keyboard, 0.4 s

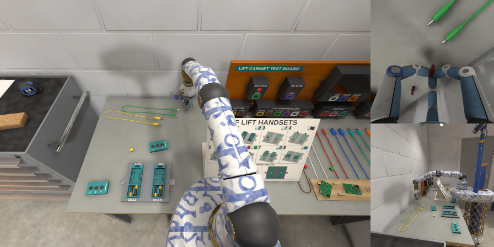R 17 757 677, -1 100 0, -26 0 97, 6, tips 0 -13 132, 7 6 131, -8 6 131. Base. Camera 793, 0 82 58, 100 0 0

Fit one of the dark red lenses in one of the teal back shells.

> a50 r10 s76 e3 x6
